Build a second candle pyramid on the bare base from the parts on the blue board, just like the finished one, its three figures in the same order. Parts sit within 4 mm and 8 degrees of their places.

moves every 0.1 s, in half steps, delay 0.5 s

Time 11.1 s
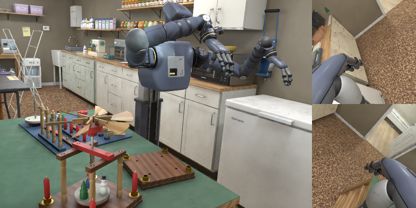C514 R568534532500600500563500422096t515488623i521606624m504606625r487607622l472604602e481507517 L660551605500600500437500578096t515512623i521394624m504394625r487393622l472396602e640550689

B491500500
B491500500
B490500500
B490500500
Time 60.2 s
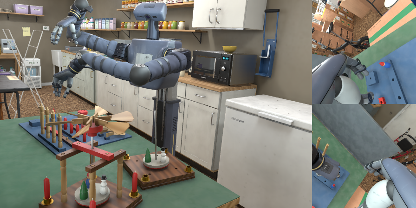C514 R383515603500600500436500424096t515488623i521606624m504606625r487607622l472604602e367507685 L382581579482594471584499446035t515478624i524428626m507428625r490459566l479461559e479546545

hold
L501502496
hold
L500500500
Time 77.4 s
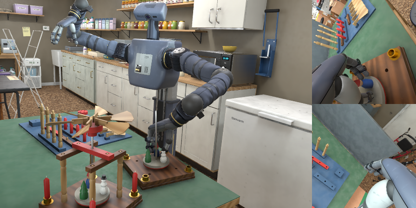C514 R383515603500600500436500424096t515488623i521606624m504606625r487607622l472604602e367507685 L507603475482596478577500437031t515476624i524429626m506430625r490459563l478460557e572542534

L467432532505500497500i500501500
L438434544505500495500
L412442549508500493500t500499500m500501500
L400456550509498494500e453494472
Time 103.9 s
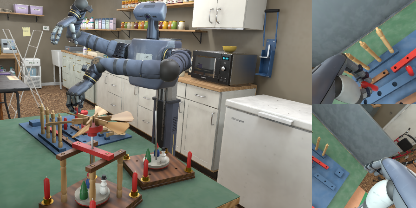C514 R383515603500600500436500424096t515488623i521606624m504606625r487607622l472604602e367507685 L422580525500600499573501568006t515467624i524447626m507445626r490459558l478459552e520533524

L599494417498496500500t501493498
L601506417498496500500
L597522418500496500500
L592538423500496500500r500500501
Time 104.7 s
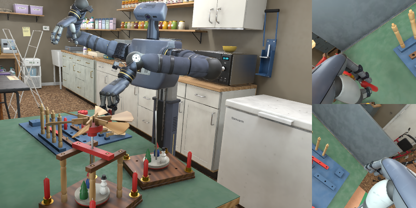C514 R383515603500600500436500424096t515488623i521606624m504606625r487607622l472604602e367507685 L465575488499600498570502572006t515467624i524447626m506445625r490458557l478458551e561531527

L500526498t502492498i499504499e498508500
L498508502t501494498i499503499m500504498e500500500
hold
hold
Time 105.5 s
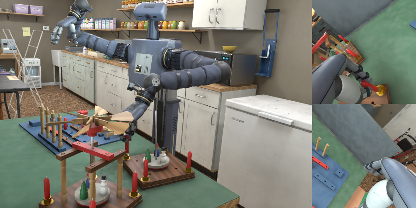C514 R383515603500600500436500424096t515488623i521606624m504606625r487607622l472604602e367507685 L478592477500600497568503573006t515467624i524447626m507445625r490457557l478458551e568534531

L500510500
L500512500
L500510500
L500510500
L500510500
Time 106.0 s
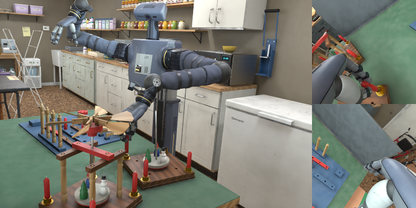C514 R383515603500600500436500424096t515488623i521606624m504606625r487607622l472604602e367507685 L478592476497600499568503573006t515467624i524447626m507445625r490457557l478458551e568535531

L500512500
L500510500
L500510500
L500508500
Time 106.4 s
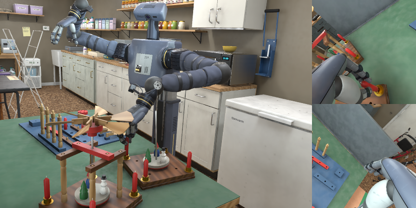C514 R383515603500600500436500424096t515488623i521606624m504606625r487607622l472604602e367507685 L478594476496600499568503573006t515467624i524447626m507445625r490457557l478458551e568536531

L500506502
hold
hold
Lt502491498m499504498r500500499
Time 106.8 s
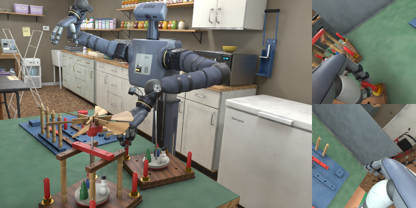C514 R383515603500600500436500424096t515488623i521606624m504606625r487607622l472604602e367507685 L478597476496600499568503573006t515467624i524447626m507445625r490457557l478458551e567536531

Lt501493498
Lt500498500i500501500m500501500r500500499
Lt500501500i500499500m501499500r500500501
Lt500503500i500498500m501498500
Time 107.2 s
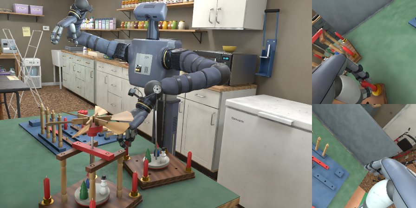C514 R383515603500600500436500424096t515488623i521606624m504606625r487607622l472604602e367507685 L478598476496600499568503573006t515467624i524447626m507445625r490457557l478458551e567536531

Lt500504500i500496500m500496500
Lt500504500i500495500m500495500
Lt500507500i500486500m500490500r500502503l500501501
L500498500t500504500i500488500r500502504l501503503
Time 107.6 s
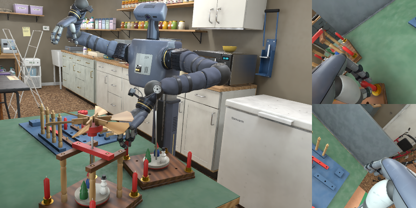C514 R383515603500600500436500424096t515488623i521606624m504606625r487607622l472604602e367507685 L478598476496600499568503573006t515467624i524447626m506445625r490457557l478458551e567536531

Lt500501500i500492499r500501502l501502505
Lr500500502l500501503
L500496500m499499500r500500502l500500502
L500482500l500500502
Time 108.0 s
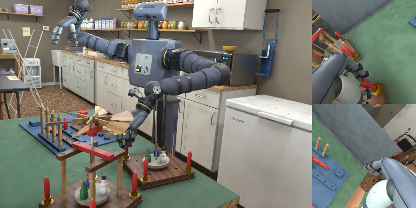C514 R383515603500600500436500424096t515488623i521606624m504606625r487607622l472604602e367507685 L478598476496600499568503573015t515472624i524443626m507440625r490457558l478458552e567537531

L502464500r500500502
L500448502r500500502
L494438507t500501500r500500502l501500502
L479432522r500500502
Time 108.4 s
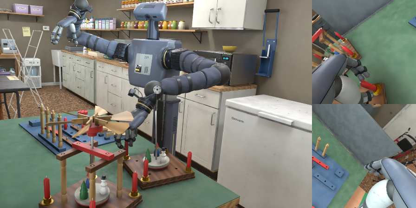C514 R383515603500600500436500424096t515488623i521606624m504606625r487607622l472604602e367507685 L478598476496600499568503573026t515474624i524433625m507433625r490459561l478461556e567536531

L457432540500502498500i500499500m500499500
L435438556r500501501l500500501
L420450569500502498500t500501500i500498500m500499500e452480478
L413464576502504498500
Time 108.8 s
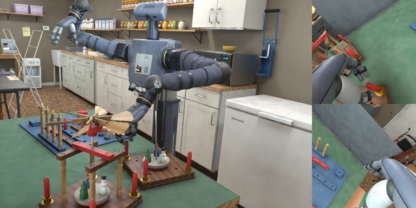C514 R383515603500600500436500424096t515488623i521606624m504606625r487607622l472604602e367507685 L478589477496600499568503573026t515474624i524433625m506432625r490459564l478461558e568534531

L410476577
L408486579500502500500
L408494579500502500500
L408500579500504498500e409494487
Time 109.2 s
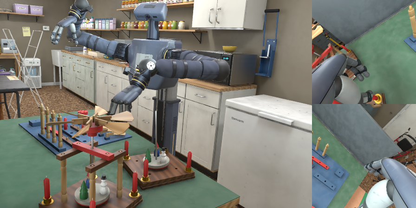C514 R383515603500600500436500424096t515488623i521606624m504606625r487607622l472604602e367507685 L468575487497600499569503572028t515475624i524432625m506432625r490460566l479461559e562530528

L408504579e406490492
L408506579500502500500
L408508579500502500500
L410516579500504498500
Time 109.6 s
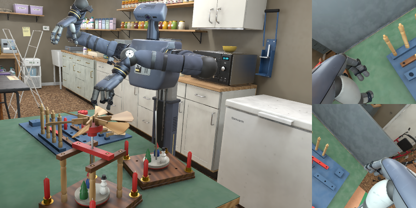C514 R383515603500600500436500424096t515488623i521606624m504606625r487607622l472604602e367507685 L448570504498600499571502571029t514475624i524431625m506431625r490460566l479461560e545529523

L412524578e398504519
L413538574500502500500
L418548569500502500500
L435562558500502500500
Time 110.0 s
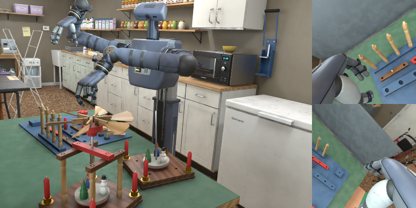C514 R383515603500600500436500424096t515488623i521606624m504606625r487607622l472604602e367507685 L427571522499600500572501569029t514475624i524431625m506431625r490460566l479461560e522529523

L453568541
L475558521
L492542507e495516505
L502522500
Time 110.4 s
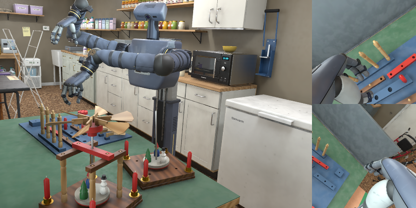C514 R383515603500600500436500424096t515488623i521606624m504606625r487607622l472604602e367507685 L408578539500600500573500568029t514475624i524431625m506431625r490460566l479461560e500532529

hold
hold
L500500500
L500504500
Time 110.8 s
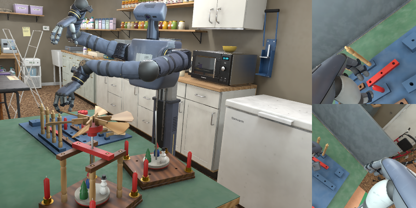C514 R383515603500600500436500424096t515488623i521606624m504606625r487607622l472604602e367507685 L399591546500600500574500567029t514475624i524431625m506431625r490460566l479461560e493538533

L500518500
L500534500
L500540500
L500536500500502500500t501496500i500503500m500504500
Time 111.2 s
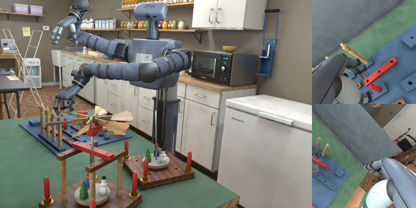C514 R383515603500600500436500424096t515488623i521606624m504606625r487607622l472604602e367507685 L399593546500600500574500567029t514475624i524431625m506431625r490460566l479461560e493539533

L500522500t501495500i500504500m500505500
Lt500495500m500505500
Lt500496500i499504500m500505500
Lt500496500i500504500m500505500
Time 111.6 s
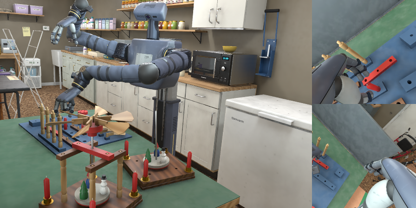C514 R383515603500600500436500424096t515488623i521606624m504606625r487607622l472604602e367507685 L399598546500600500574500567029t514475624i524431625m506431625r490460566l479461560e493542534

Lt500496500i500504500m500505500
Lt500496500i500504500m500505500
Lt500496500i500504500m500505500
Lt500496500i500504500m500505500
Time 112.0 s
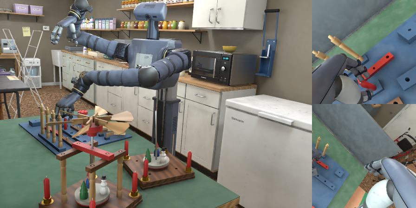C514 R383515603500600500436500424096t515488623i521606624m504606625r487607622l472604602e367507685 L399602546500600500574500567020t515471624i524434625m506436625r490460566l479461560e493544534

Lt500501500i500504500m500500499
Li500504500
Li500504500
Li500505500
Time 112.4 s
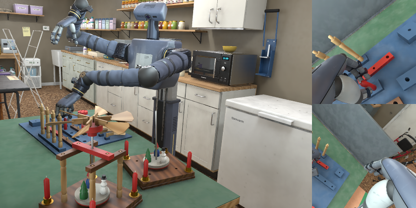C514 R383515603500600500436500424096t515488623i521606624m504606625r487607622l472604602e367507685 L399602546500600500574500567011t515467624i524439625m506442626r490460566l479461560e493544534

Li500505500
Lt500496499i499501500
Lt500492498i499501499m500502499r500499498l500500498
L500498500t500493498i499500499r500500497
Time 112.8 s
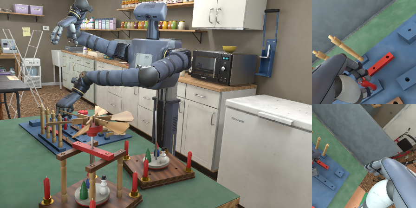C514 R383515603500600500436500424096t515488623i521606624m504606625r487607622l472604602e367507685 L399602546500600500574500567009t515467625i524444625m506442625r490460566l479461560e493544534

L500488500i499502499m500503499l501500497
L502474500t501495499i499503499r500500497
L504458499t501494499i499504499m500504499r500500497l501499497
L513442495e508466489
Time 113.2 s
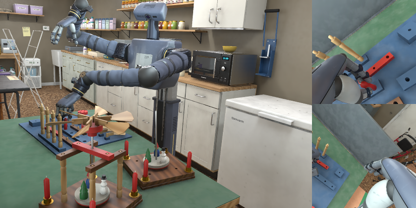C514 R383515603500600500436500424096t515488623i521606624m504606625r487607622l472604602e367507685 L399602546500600500574500567007t515467624i524447626m506442625r490460566l479461560e493544534

L538434483500498500500r500500497l500500498e536458477
L567432471r500499498l500499498
L590440462500498500500t500493498r500499498
L603454456t500492497i499504498m500504498r500499498l500499498
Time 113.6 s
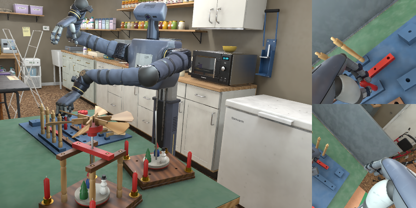C514 R383515603500600500436500424096t515488623i521606624m504606625r487607622l472604602e367507685 L399598546500600500574500567006t515465624i523446625m506442625r490460562l479461557e494541533

L610466454500498500500t500491497m500505498e614480473
L614476452t501491497r500499498l500499498e620484482
L615486450498498498500e624492491
L617492451e626492502
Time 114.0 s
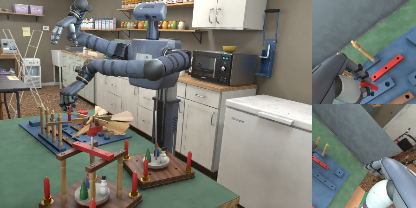C514 R383515603500600500436500424096t515488623i521606624m504606625r487607622l472604602e367507685 L409584542499600500574501568006t515465625i523446626m506443625r490459559l479460554e506533527

L616494453500498498500r499499499
L614494452500496500500t500493498
L614492452t500492498
L614488452t500494499i500503499m499504498
